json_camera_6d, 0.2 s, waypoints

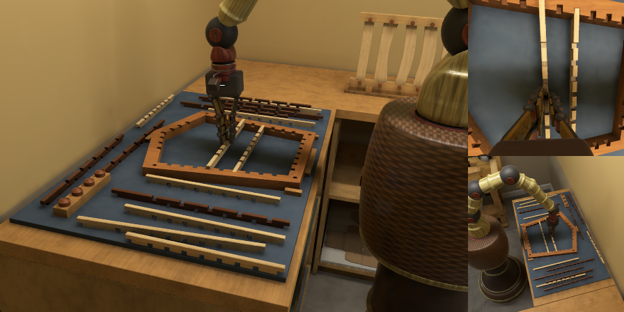R -17 -54 1249, 5 92 40, 96 6 -26, 9. Base. Camera 537, 4 -90 -42
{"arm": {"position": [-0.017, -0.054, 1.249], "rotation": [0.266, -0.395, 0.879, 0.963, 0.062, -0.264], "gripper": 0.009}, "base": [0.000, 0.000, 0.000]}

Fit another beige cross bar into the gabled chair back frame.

{"arm": {"position": [-0.018, -0.054, 1.253], "rotation": [0.271, -0.394, 0.878, 0.962, 0.074, -0.263], "gripper": 0.000}, "base": [0.000, 0.000, 0.000]}
